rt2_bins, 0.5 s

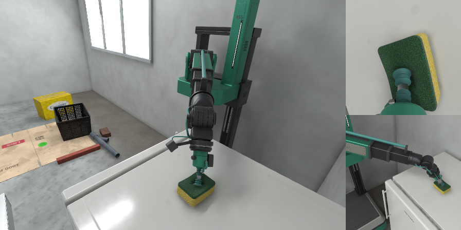R 645 481 25, 43 38 -82, -8 -89 -46, 40. Camera 941 658 407, -64 -63 -44, -72 70 5

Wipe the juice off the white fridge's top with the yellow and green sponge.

0 46 95 128 126 131 128 0
